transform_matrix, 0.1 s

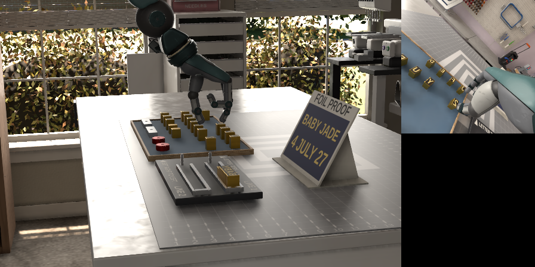R 75 -636 80, 0 0 -100, 0 -100 0, 17, tips 15 24 124, 16 69 125, 7 43 74. Base. Camera -1259 -361 348, 96 -18 -22, -19 -98 -2
matrix: 1.000 0.001 -0.001 0.075 0.001 -1.000 -0.002 -0.636 -0.001 0.002 -1.000 0.080; gripper: 0.017; thumb: 0.015 0.024 0.124; index: 0.016 0.069 0.125; middle: 0.007 0.043 0.074
base: 0.000 0.000 0.000

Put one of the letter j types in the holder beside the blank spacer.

matrix: 1.000 0.003 0.002 0.074 0.003 -1.000 -0.002 -0.645 0.002 0.002 -1.000 0.079
